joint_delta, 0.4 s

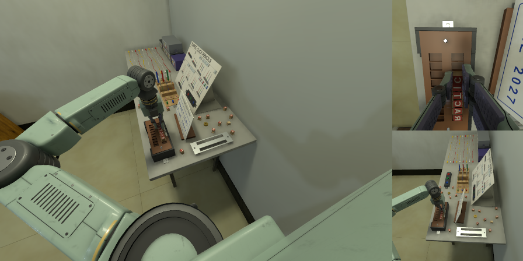R joints -48 97 84 106 84 89 -57, 726 -57 865, 7 -5 -100, -3 -100 5, 15. Torso joints 617. Base. Camera 227 -32 1345, 61 -27 -75, -41 -91 0

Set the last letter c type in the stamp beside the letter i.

R511504507490494511500485 B500500500
